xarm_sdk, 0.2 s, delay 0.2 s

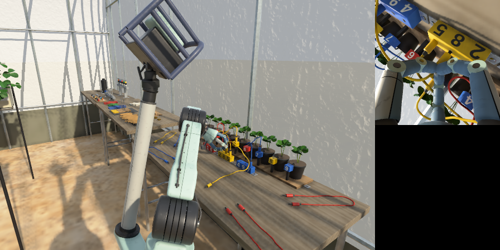R 516 397 68, 63 -50 -59, 43 86 -28, 0, tips 0 -8 133, 5 3 130, -6 7 134. Base. Camera -275 -479 561, 50 81 -30, 85 -52 -1
arm.set_servo_cartesian([516.4, 397.3, 67.7, -155.0, 49.3, 173.0])
arm.set_gripper_position(0)
arm.move_thumb(0.0, -8.4, 133.3)
arm.move_index(5.2, 2.9, 130.4)
arm.move_middle(-6.4, 6.7, 134.5)
base.move(0.0, 0.0, 0.0)

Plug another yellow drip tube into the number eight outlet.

arm.set_servo_cartesian([516.6, 398.0, 54.0, -154.9, 49.3, 173.1])
arm.set_gripper_position(108)
arm.move_thumb(0.0, 11.6, 115.3)
arm.move_index(-15.8, -9.1, 108.5)
arm.move_middle(18.6, -11.3, 104.5)
